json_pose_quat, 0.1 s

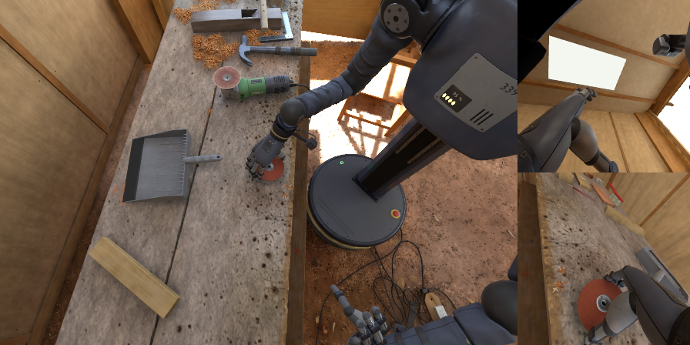R 428 -262 21, 0 7 -100, 100 -1 0, 96, tips 15 -14 122, 22 101 126, 4 94 126, -13 94 121, -28 106 101. L 551 110 254, -17 -96 21, -4 -21 -98, 96, tips 15 36 106, 21 -129 107, 4 -130 108, -13 -131 104, -30 -124 84. Camera 659 -17 793, -23 -31 -92, -77 63 -1
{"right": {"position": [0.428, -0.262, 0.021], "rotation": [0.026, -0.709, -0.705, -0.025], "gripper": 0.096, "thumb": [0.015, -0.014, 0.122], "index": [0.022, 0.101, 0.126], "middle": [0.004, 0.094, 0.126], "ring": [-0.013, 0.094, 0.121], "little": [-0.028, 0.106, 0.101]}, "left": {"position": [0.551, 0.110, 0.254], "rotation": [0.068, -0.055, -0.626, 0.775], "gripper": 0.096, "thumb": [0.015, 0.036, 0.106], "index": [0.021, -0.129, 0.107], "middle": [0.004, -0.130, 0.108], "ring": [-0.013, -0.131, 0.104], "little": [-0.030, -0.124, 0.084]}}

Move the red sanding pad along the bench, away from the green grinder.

{"right": {"position": [0.428, -0.262, 0.017], "gripper": 0.081, "thumb": [0.014, 0.002, 0.125], "index": [0.020, 0.091, 0.128], "middle": [0.005, 0.085, 0.125], "little": [-0.028, 0.105, 0.101]}, "left": {"thumb": [0.014, 0.037, 0.106], "ring": [-0.013, -0.131, 0.105], "little": [-0.030, -0.125, 0.083]}}
